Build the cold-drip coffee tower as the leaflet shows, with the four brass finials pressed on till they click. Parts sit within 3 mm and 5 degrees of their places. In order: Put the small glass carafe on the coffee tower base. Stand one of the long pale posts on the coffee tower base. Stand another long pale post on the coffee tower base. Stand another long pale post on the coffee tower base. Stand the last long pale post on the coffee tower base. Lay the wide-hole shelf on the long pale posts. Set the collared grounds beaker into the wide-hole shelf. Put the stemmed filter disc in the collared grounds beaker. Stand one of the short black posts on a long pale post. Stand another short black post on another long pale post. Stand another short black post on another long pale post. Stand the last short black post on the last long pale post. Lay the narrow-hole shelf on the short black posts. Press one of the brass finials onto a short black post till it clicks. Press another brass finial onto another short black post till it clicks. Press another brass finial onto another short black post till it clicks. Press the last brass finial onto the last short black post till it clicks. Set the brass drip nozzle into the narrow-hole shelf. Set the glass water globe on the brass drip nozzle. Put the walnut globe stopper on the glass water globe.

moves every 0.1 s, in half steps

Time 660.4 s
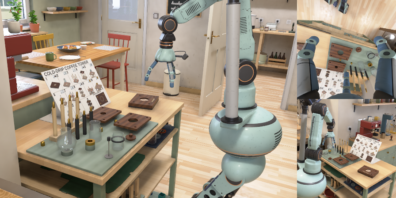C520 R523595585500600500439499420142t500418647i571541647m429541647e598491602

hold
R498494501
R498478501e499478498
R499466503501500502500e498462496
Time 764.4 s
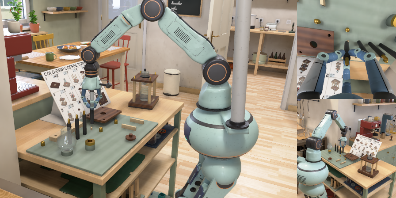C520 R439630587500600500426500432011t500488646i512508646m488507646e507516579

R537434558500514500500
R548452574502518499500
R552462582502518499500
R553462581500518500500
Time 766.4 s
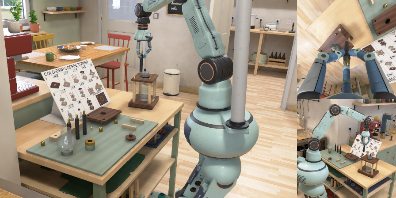C520 R495585677500600499400500498011t500487646i512507646m488507645e544497608

R555480586500520500500
R557486588502522499500
R555496586502522499500
R554504585502520499500
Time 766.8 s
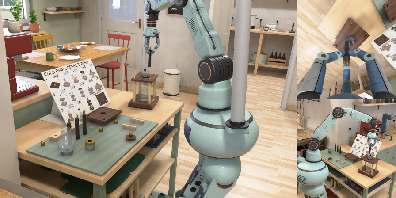C520 R508583696500600499401500514011t500487646i512507646m488507645e546502619

R549510576502518499500
R541516562502514499500
R527528542500510500500
R513536523501506502500
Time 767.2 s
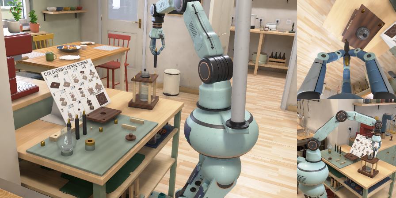C520 R515588708500600499403500524011t500487646i512507646m488507645e548509629

R505532509t500523486i472483479m528483478
R501522502
R500512500
hold
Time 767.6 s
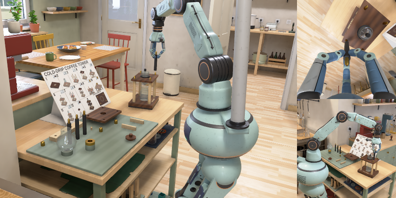C520 R516592709500600500403500524011t500488646i512507646m488507645e548510630

hold
R500500500
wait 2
R502510499
R503518497
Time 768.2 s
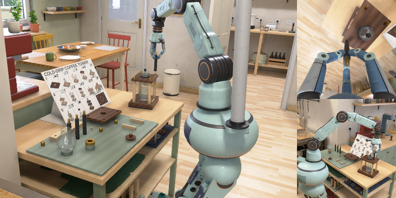C520 R516594708500600500403500524011t500488646i512507646m488507645e548510630

R503522497t500522486i473483479m527483478
R502524499
R500524500
R500520500
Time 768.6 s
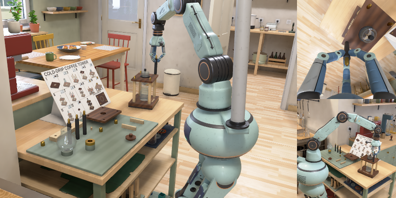C520 R516599708500600500403500524011t500487646i512507646m488507645e548511631

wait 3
Rt500518490i478486485m522486485
Rt500506497i492495496m508495496
Rt500499500i501500500m499500500
Rt500497500i503502500m498502500
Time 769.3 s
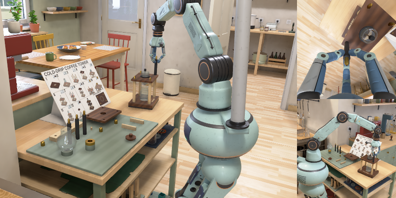C520 R516599708500600500403500524014t500486646i513508646m487508646e548511631

R500502500t500496500i504502500m496502500
Rt500490500i508505500m492505500
Ri507504500
hold
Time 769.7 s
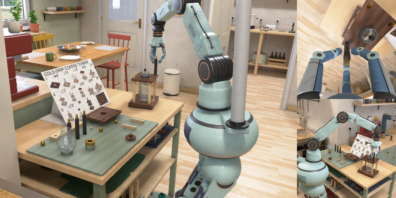C520 R516599708500600500403500524030t500477646i520512646m480512646e548511631

hold
hold
R500496500
R500480500
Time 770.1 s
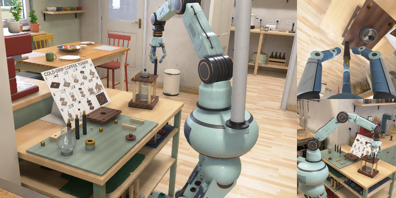C520 R516599708500600500403500524035t500475646i522513646m478513646e548511631

R499460498
R493440488500498500500
R484430474500494500500
R467454447500488500500
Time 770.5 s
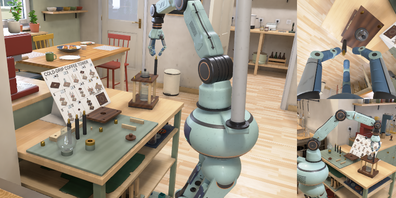C520 R514586704499600500402499521035t500475646i522513646m478513646e548507627

R452488423499482498500
R445508414499478498500
R445518414500478500500
R449524415500480500500
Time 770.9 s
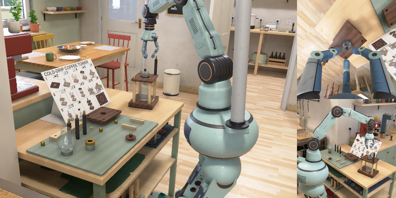C520 R502588685500600501400500506035t500475646i522513646m478513646e546500615

R447526414498480501500
R446524415498480501500
R446526415500480500500
R447526417500480500500
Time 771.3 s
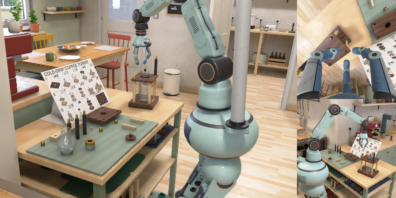C520 R490594667500600501400500491035t500475646i522513646m478513646e543497606

R446526415497480500500
R446524415497480500500
R447524417498480501500
R446526415498480501500
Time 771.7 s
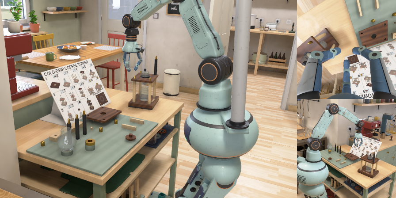C520 R479600648500600500403501475035t500475646i522513646m478513646e539496599

R446526415498480501500
R447526417498480501500
R449526415498480501500
R446526415500480500500
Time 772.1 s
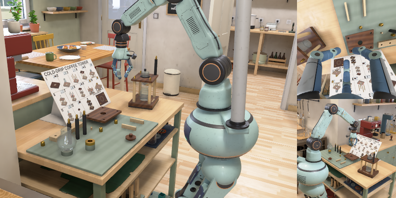C520 R467605629500600500408501461035t500475646i522513646m478513646e533497593

R446526415500480500500
R446526415498480501500
R446526415498480501500
R446526415498480501500
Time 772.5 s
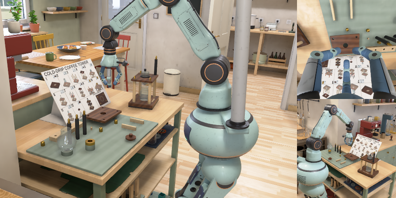C520 R455611610501600500415501447035t500475646i522513646m478513646e526501588

R447526417498480501500
R446526415498480501500
R446524415498482501500
R447524417498482501500
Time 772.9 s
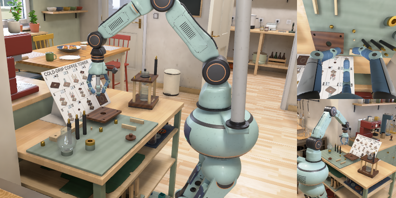C520 R444617591501600500423501436035t500475646i522513646m478513646e517506581

R448526418498480501500
R453524424498482501500
R458522433498484501500
R467522450500488503500
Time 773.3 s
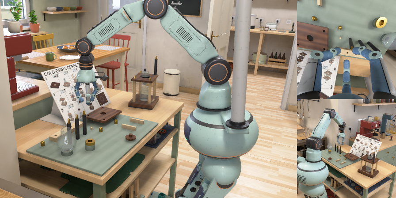C520 R434622575500600500433500426035t500475646i522513646m478513646e509513575

R476524465501492502500
R488522482500496500500
R496518495
R501510502
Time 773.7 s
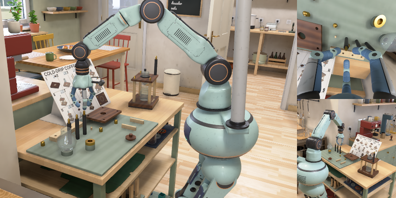C520 R432626572501600500435501424035t500475646i522513646m478513646e506517572

R501504502
R500502500
hold
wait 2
R501520502
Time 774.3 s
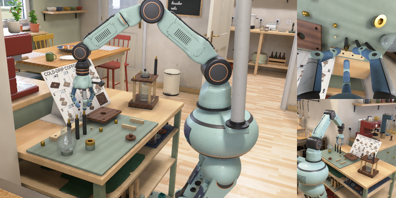C520 R432627572500600500435500424035t500475646i522513646m478513646e505518572

R501542502
R501552502
R500550500
R500540500
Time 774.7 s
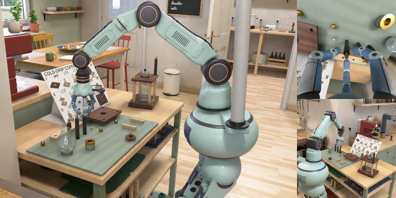C520 R432637572501600500434500424035t500475646i522513646m478513646e502522573

R500526500
R500512500
hold
hold
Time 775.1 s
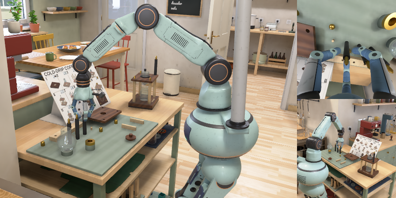C520 R432640572500600500434500424035t500475646i522513646m478513646e501524572

Rt500511500i491495500m509494500
hold
Rt500511500i490494500m510494500
Rt500503499i496497498m504498498
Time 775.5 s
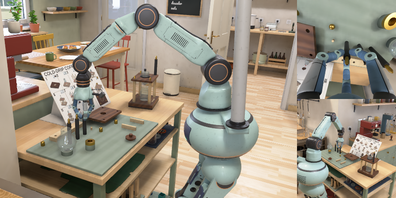C520 R432640572500600500434500424015t500486647i514508647m486508647e501524572

Rt500511495i486492492m514492492
Rt500520488i475486482m525486482
R500490500t500524484i471483477m529483477
R500470500i471483477m529484477
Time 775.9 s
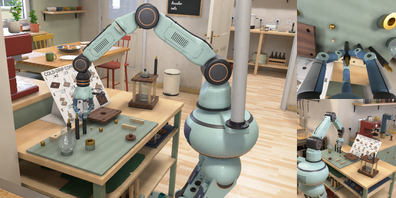C520 R432638572500600500434500424011t500488645i512507645m487507645e501524572

R506450513500502500500
R515440537500506500500t500522486
R527442561500512500500m529483477
R536452579500516500500
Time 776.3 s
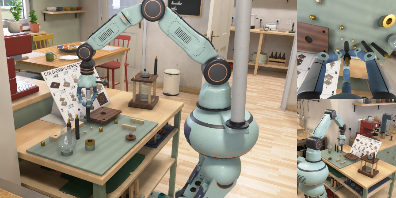C520 R436626582500600500430500429011t500488645i512507645m487507645e507516576

R541460591500518500500
R540464594500518500500
R538466590500518500500
R539466592500518497500
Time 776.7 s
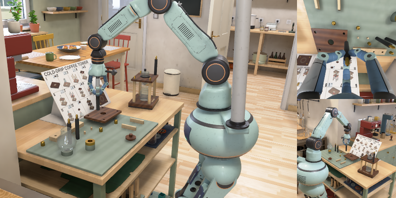C520 R444619602499600500421499439011t500488645i512507645m487507645e515509584

R542466592500518497500
R540464594502520499500
R539464592502520499500
R539464589502518499500
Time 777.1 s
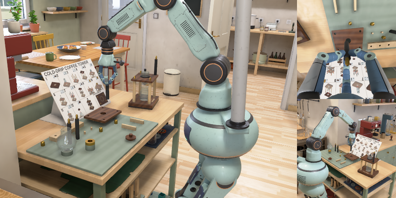C520 R453611623500600500413500451011t500488645i512507645m487507645e522505592

R539466589500518500500
R539464592500518500500
R540466594502518499500
R539464592502518499500
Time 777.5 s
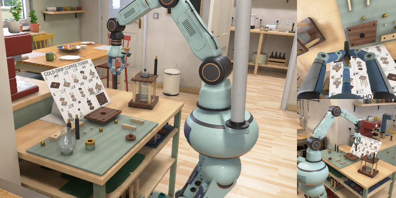C520 R462603643500600499407500464011t500488645i512507645m487507645e527503599

R541466591502518499500
R539466592502520499500
R539468592500520500500
R539472592500518500500m530484476
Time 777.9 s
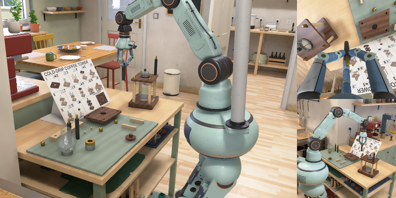C520 R471596663500600499403499477011t500488645i512508645m487507645e531504607

R542476595502518499500
R541480598502520499500
R541482598502520499500
R542484595502520499500
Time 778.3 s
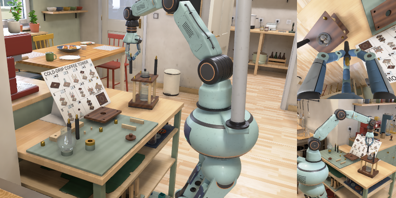C520 R480591684500600499400500492011t500488645i512508645m488507645e533508617

R542486595501520502500
R540486596501518502500
R540486594502518499500
R537490583502516499500
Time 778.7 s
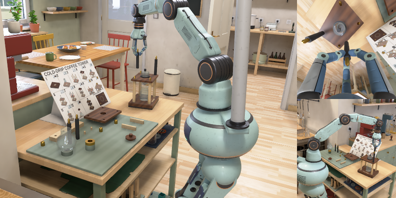C520 R489588705500600499400500506011t500488645i512508645m488507645e535518630

R529500567502514499500
R521510550500510500500
R511518530501506502500
R505520512
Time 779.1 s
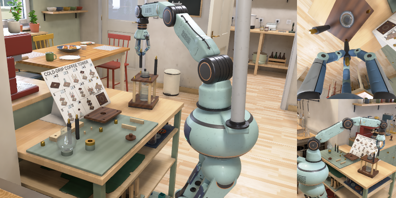C520 R492591714500600500401500513011t500488645i512508645m488507645e536526639

R501514502
R500508500
hold
hold
hold
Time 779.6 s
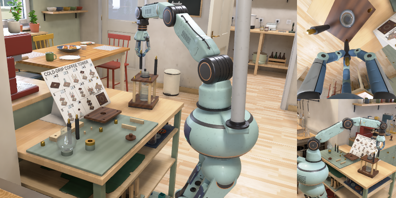C520 R493592714500600500401500512011t500488645i512508645m488507645e536526639

hold
R500510497
R502520496
R502524496
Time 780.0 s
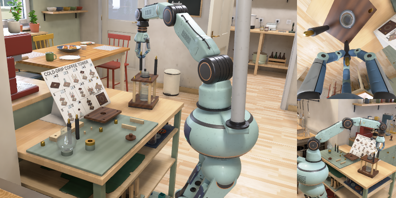C520 R493595714500600500401500512011t500488645i512508645m488507645e536526638

R502522499i471483476
R503522500
R503518500
R503510500
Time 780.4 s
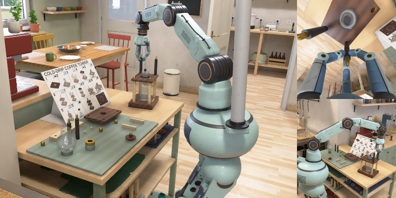C520 R493599714500600500401500512011t500488645i512507645m488507645e536526638

hold
R500500500
hold
Rt500516491i477487484m524488484
Rt500506498i491495496m509496496
Rt500499500i501500500m499500500
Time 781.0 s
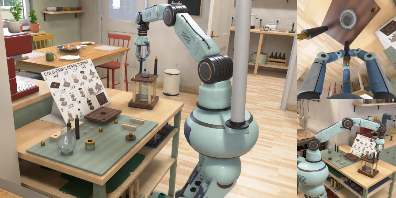C520 R493599714499600500401499512012t500488645i512508645m487507645e536526638

Rt500497500i502501500m498501500
Rt500496499i504502499m496502499
Rt500490500i508504500m493505500
Rt500491501i508504501m493505501
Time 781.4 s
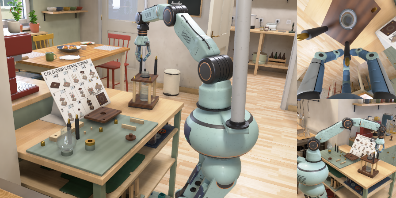C520 R493599714500600500401500513022t500482645i517510645m483510645e536526639

Ri505503501m496503501
R500496500m498501501
R500480500i500500501
R499458498
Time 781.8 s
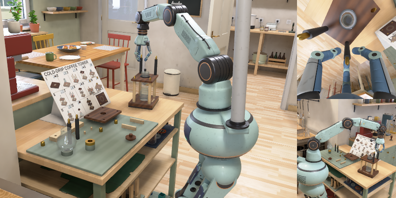C520 R493598714500600500401500512034t500476646i522513646m478513646e536526638

R493436485500498500500t500499500
R485430466499494498500
R474456436499488498500
R463490414500482500500
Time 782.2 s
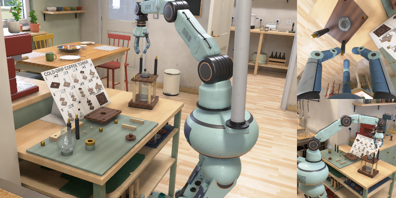C520 R490585706500600500400500508034t500475646i521512647m478513647e536519633

R456510402500480500500
R456520402500480500500
R457524403499480498500
R458524405497480500500
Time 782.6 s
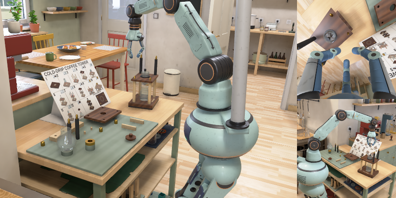C520 R481589685500600501400500493034t500475646i521512647m478513647e534508619

R457526403498480501500
R457526403498482501500
R459526402500482500500
R458524405500480500500
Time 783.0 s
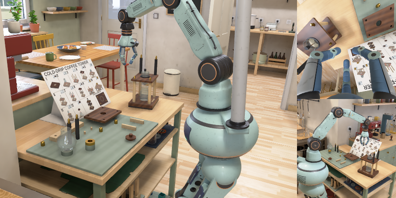C520 R472595664500600501402500479034t500475646i521512647m478513647e532503608

R458524405498480501500
R458526405498480501500
R457526403499480498500
R457524406499482498500
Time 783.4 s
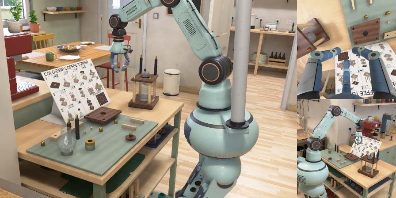C520 R462600643501600501407501464034t500475646i521512647m478513647e529502599

R457526406498482501500
R458526405498480501500
R458526405498480501500
R457526403498482501500
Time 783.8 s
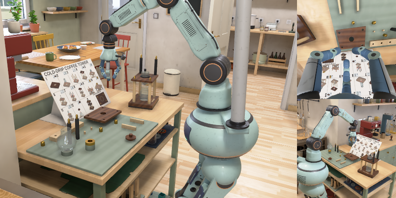C520 R453606622500600500413501451034t500475646i521512647m478513647e524503592

R457526403498482501500
R457526403500480500500
R458526405500480500500
R457526403498480501500
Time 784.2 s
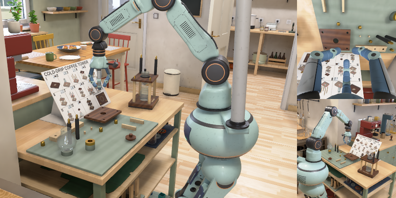C520 R444612601500600501421501439034t500475646i521512647m478513647e518506584

R457526403498480501500
R457524403498482501500
R458526405498482501500
R458526408498482501500
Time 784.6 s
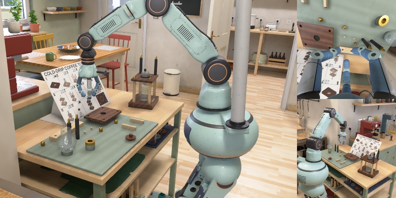C520 R435617579500600500431501428034t500475646i521512647m478513647e511512575

R460524414498482501500
R465522423498484501500
R475522441500488500500
R481524458500492500500
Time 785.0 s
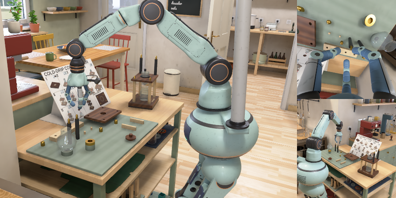C520 R427622563500600501439501420034t500475646i521512647m478513647e504519568

R489522478498494501500
R496518493
R500512500
hold
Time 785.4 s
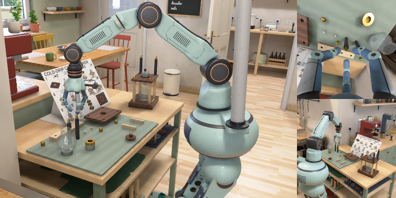C520 R426626559500600500442500419034t500475646i521512647m478513647e502522566

hold
hold
hold
R501522502
R501542502
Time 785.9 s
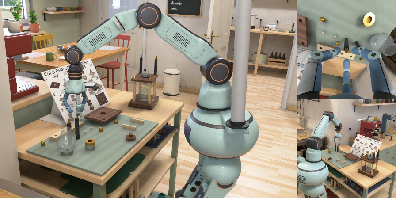C520 R426630560500600500442500419034t500475646i521512647m478513647e502523567

R500552503
R500550500
R500540500
R500526500
